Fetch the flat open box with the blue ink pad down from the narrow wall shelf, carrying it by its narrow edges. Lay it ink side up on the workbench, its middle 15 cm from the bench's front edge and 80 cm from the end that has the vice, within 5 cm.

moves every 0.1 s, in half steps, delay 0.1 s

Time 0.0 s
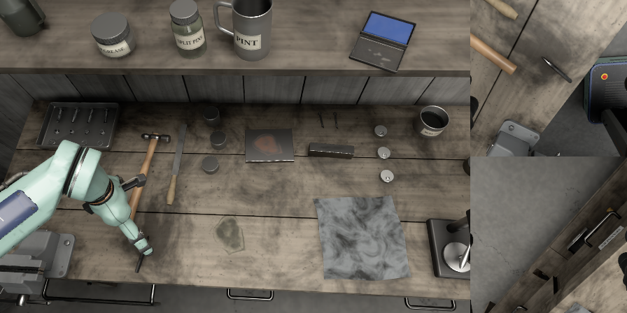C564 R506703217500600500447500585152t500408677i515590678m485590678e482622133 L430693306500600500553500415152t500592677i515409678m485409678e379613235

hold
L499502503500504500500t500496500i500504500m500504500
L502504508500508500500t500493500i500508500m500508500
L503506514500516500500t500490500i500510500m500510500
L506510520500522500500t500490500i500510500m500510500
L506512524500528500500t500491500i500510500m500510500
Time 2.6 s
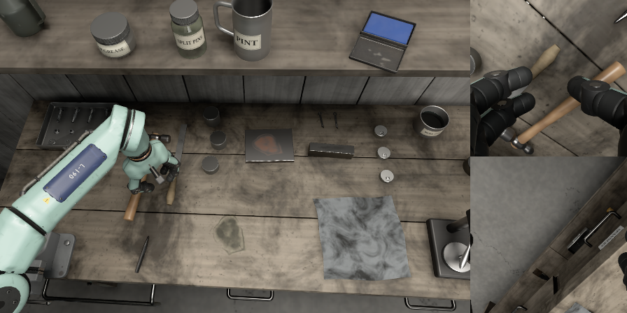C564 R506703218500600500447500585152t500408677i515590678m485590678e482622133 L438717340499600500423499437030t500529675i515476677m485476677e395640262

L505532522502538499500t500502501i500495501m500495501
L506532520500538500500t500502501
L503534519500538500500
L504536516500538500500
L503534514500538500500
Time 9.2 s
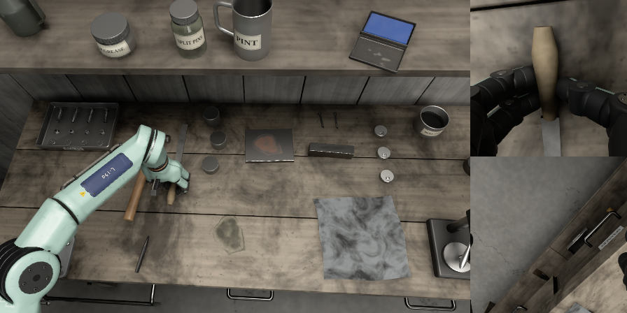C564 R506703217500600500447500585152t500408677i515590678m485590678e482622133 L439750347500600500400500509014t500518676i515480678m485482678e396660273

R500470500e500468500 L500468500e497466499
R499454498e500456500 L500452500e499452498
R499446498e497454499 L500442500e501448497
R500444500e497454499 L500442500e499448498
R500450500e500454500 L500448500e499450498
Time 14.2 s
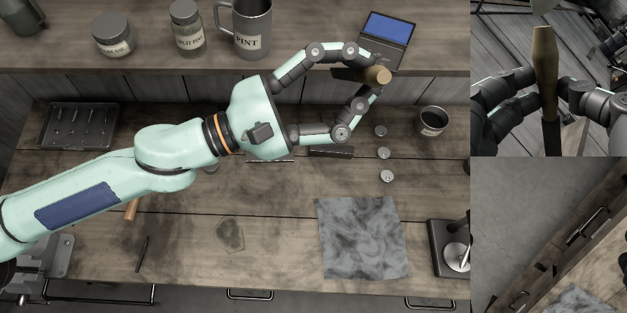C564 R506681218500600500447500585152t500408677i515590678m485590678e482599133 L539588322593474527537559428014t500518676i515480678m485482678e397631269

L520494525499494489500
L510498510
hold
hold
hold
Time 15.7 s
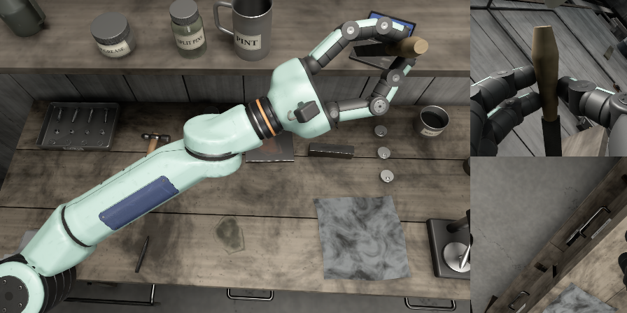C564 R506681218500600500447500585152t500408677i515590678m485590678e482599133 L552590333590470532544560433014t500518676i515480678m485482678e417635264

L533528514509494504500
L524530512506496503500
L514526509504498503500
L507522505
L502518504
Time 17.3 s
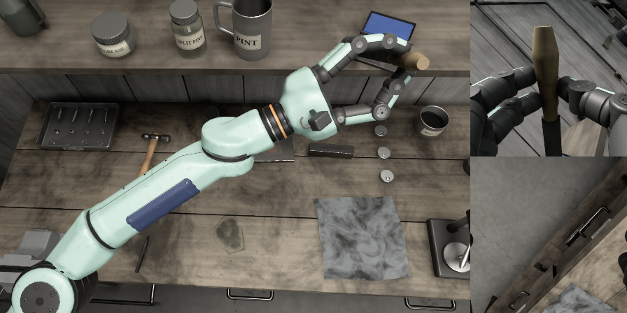C564 R506681218500600500447500585152t500408677i515590678m485590678e482599133 L556600337590472532543566438014t500519677i515480678m485483678e423640263

L463496499499504503500
L461498503499504503500
L459496504499504503500
L458498502499504503500e455470506
L458496502499504503500e454470502
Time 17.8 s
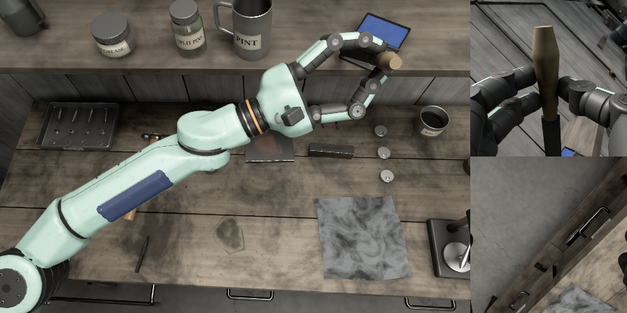C564 R506681218500600500447500585152t500408677i515590678m485590678e482599133 L547600337592474530539566436014t500519677i515480678m485483678e411636267

L457496500497504504500e456474503
L461496498497504504500
L460496497500504504500
L460496494500504504500
L461496491497504504500
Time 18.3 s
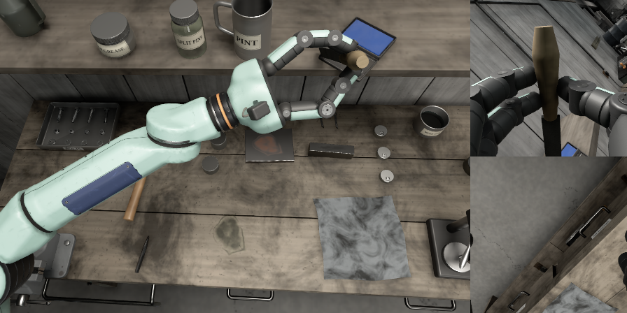C564 R506681218500600500447500585152t500408677i515590678m485590678e482599133 L536599337594477527535566434014t500519677i515480678m485483678e400630268

L466496491499504503500
L468498492499504503500
L474498494499504503500
L478496493
L483498493
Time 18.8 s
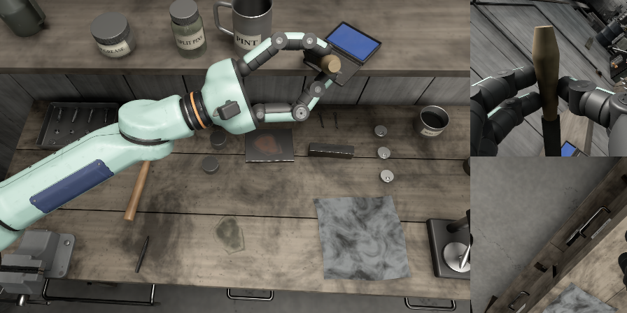C564 R506681218500600500447500585152t500408677i515590678m485590678e482599133 L528599336595480524531566432014t500519677i515480678m485483678e390625267

L488498495499502503500
L494498497
L498496496
hold
hold
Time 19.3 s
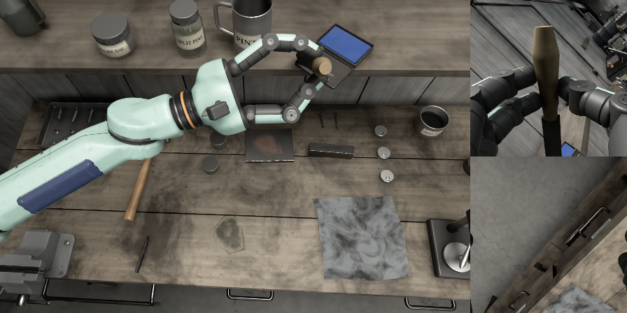C564 R506681217500600500447500585152t500408677i515590678m485590678e482599133 L525599335596481523529566431014t500519677i515480678m485483678e387623266

L497498499
L494498497
L488498495
L486500494
L483500493
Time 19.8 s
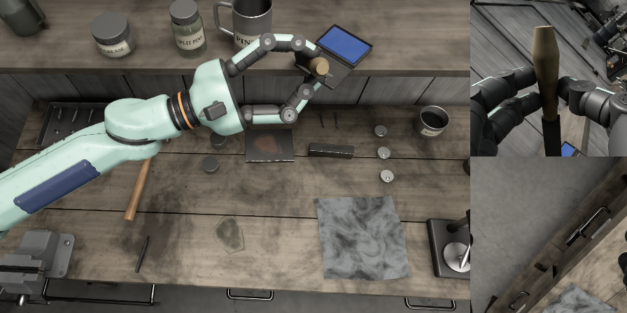C564 R506681218500600500447500585152t500408677i515590678m485590678e482599133 L524598334596481523530566431014t500519677i515480678m485483678e386623266

L481498490
L478498489
L477498487
L477500487
L479500486
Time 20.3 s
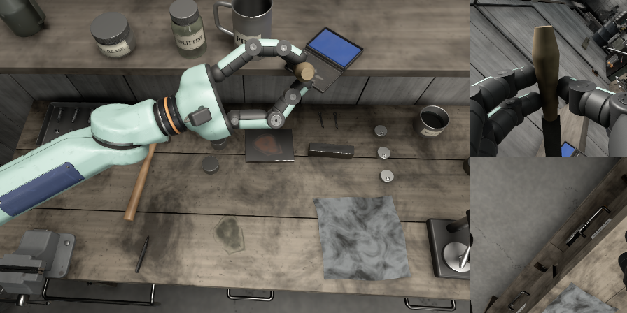C564 R506681218500600500447500585152t500408677i515590678m485590678e482599133 L518598332595481523530566431014t500519677i515480678m485483678e379622266

L482498487
L484498488
L487498489
L490500490
L491498491
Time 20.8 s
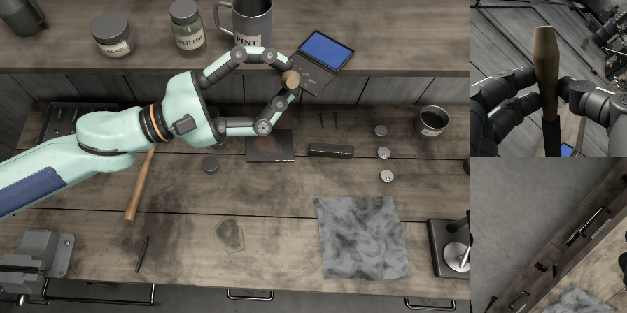C564 R506681218500600500447500585152t500408677i515590678m485590678e482599133 L514599329595481523530566431014t500519677i515480678m485483678e373621266

L494500494
L496498497
hold
hold
hold
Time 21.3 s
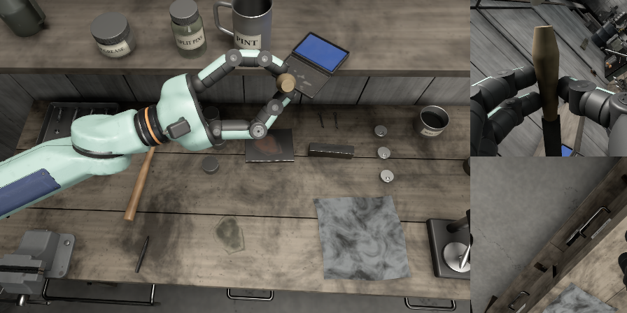C564 R506681218500600500447500585152t500408677i515590678m485590678e482599133 L512599328596481523530566431014t500519677i515480678m485483678e371621266

hold
hold
hold
L499498498
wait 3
L505488497
L506474494
L496460484
L480460472
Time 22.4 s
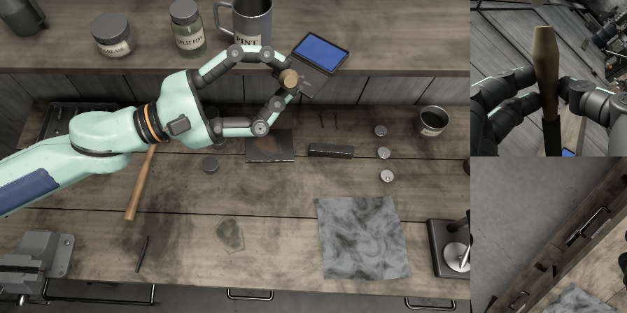C564 R506681218500600500447500585152t500408677i515590678m485590678e482599133 L513595328596481523529566431014t500519677i515480678m485483678e372619265

L454474457e449464468
L433502452501500502500e428454455
L425538458504504507500e429454447
L429568470506508515500e444462451
L438586481508512523500e467466454
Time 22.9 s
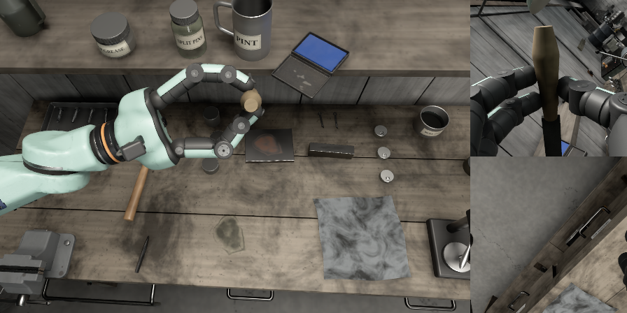C564 R506681217500600500447500585152t500408677i515590678m485590678e482599133 L499596317596484522527568432014t500519677i515480678m485483678e359609255

L446588488512516530500
L452586491512518535500
L457584496512518535500
L459584499512516535500
L461586503513516536500
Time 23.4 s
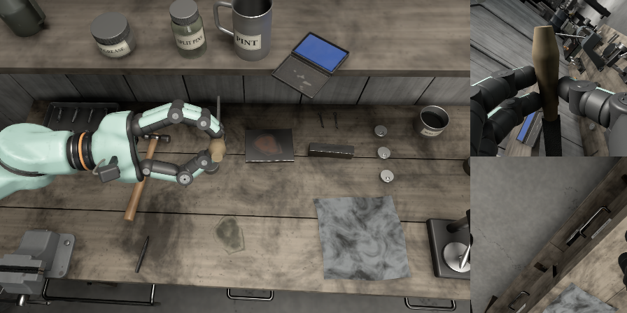C564 R506681217500600500447500585152t500408677i515590678m485590678e482599133 L486619315599508508499578437014t500519677i515480678m485483678e355602246

L462584502513516536500
L464582501510516536500
L464582501510516536500
L465584503512516535500i500527487m500521490
L466584505512518535500
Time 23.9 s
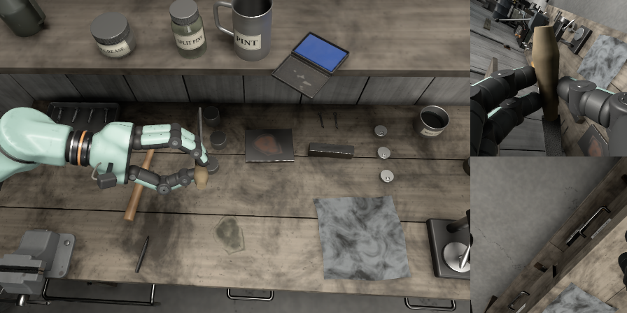C564 R506681218500600500447500585152t500408677i515590678m485590678e482599133 L476641315592538497466578448014t500519677i515480678m485483678e357602247

L468582504512516535500
L469582505513516536500
L467582506513516536500
L468582508512516535500
L467582511512516535500
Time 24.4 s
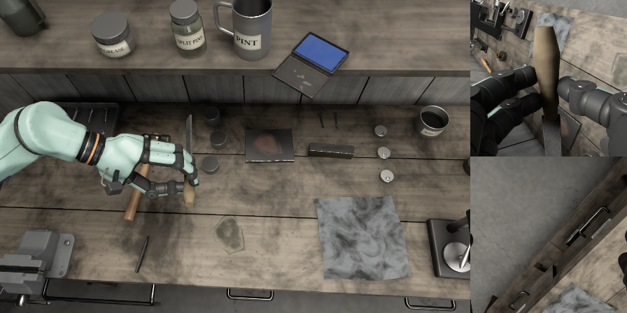C564 R506681217500600500447500585152t500408677i515590678m485590678e482599133 L467664317575565490436568464014t500519677i515481677m485483677e362606252

L468582513512516535500
L469582514512516535500
L468580517513516534500
L468580521513516534500
L469580523512516535500
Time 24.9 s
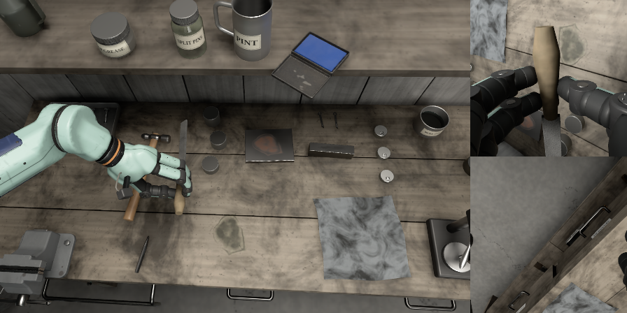C564 R506681218500600500447500585152t500408677i515590678m485590678e482599133 L458687321551585489415549481014t500519677i515481677m485483677e369611258

L471578527512516535500
L472578533513516536500
L471576538514514535500
L471576543513514534500
L469576548513516532500
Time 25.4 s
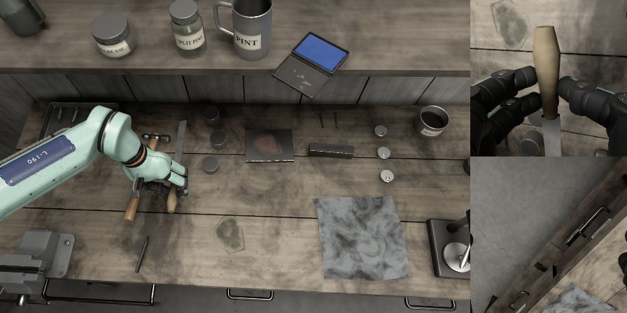C564 R506681218500600500447500585152t500408677i515590678m485590678e482599133 L449708330521598494402521498014t500519677i515481677m485483677e381619264

L469580553511514528500
L470586555509510525500e539568531
L473590551507506517500
L475588543
L480578531504502503500
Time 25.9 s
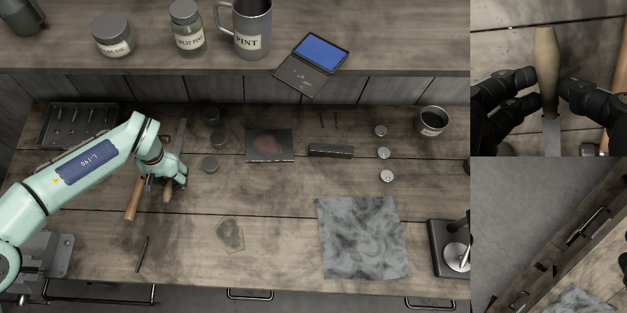C564 R506681218500600500447500585152t500408677i515590678m485590678e482599133 L442730343500600499400500509014t500519677i515481677m485483677e392635272

L486566521
L493550513
L497536506
L499516503
L500504500
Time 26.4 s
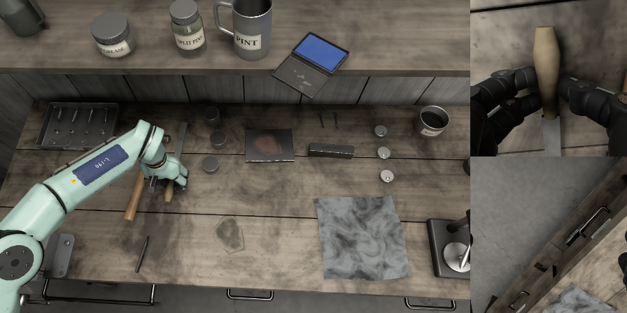C564 R506681218500600500447500585152t500408677i515590678m485590678e482599133 L439745347499600500400499509014t500519677i515481677m485483677e394646276

hold
hold
L502500499t500471485i500525488m500520491
L501504497
L501508497
L499510498
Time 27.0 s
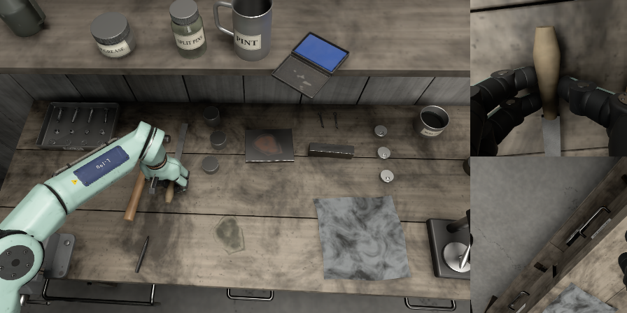C564 R506681218500600500447500585152t500408677i515590678m485590678e482599133 L439746347500600500400500509014t500519677i515481677m485483677e394647276

L499510498
L500510500
L502510499
L502510499
L500510500
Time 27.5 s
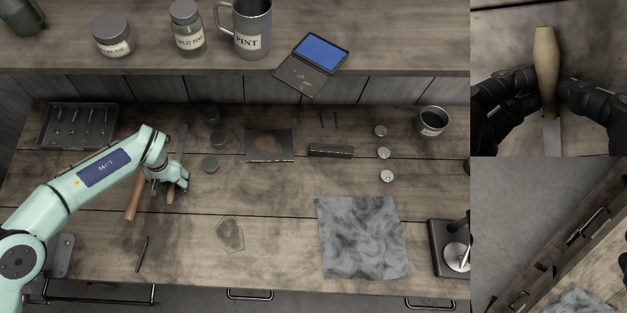C564 R506681218500600500447500585152t500408677i515590678m485590678e482599133 L439749347500600501400500509014t500519677i515481677m485483677e394648277

L499510498
L500498500
hold
hold
hold
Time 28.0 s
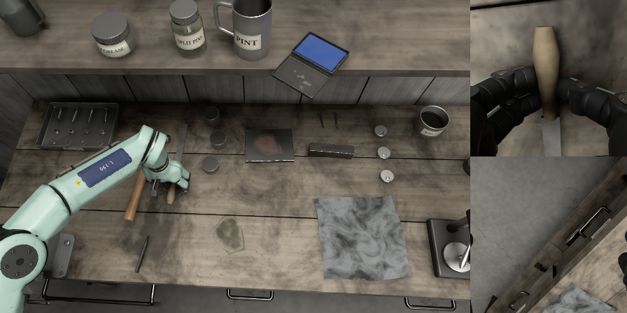C564 R506681218500600500447500585152t500408677i515590678m485590678e482599133 L439750347499600501400499509014t500519677i515481677m485483677e394649277

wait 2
L499500498t500476489i500521491m500517493
Lt500491497i500508497m500507498
Lt500501500i500500501m500500501
Li500499500m500499500
hold
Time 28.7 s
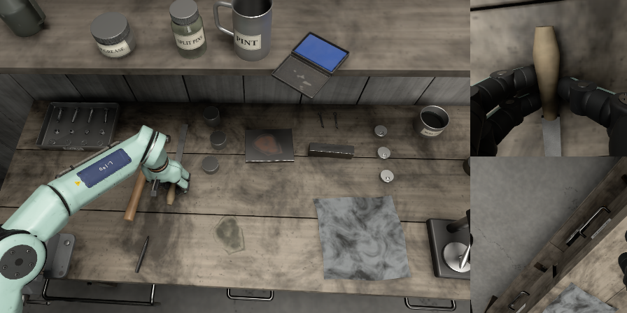C564 R506681218500600500447500585152t500408677i515590678m485590678e482599133 L439749347500600501400500509017t500520677i515480678m485482678e394649277

Lt500500499i500500499m500499499
Lt500502499i500498499m500498499
Lt500507500i500493500m500493500
Lt500510500i500490501m500491501
Lt500507500i500494501m500493501
Lt500503500
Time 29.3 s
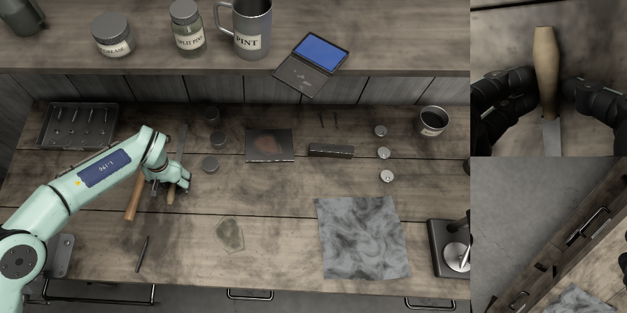C564 R506681218500600500447500585152t500408677i515590678m485590678e482599133 L439750347500600501400500509031t500528677i515473678m485475678e394649277

Li500501500
Lt500499500
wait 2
L502484499t500503500i500497500m500496500
L503468501t500507500i500493500m500493500
L506448499t500510500i500490500m500490500
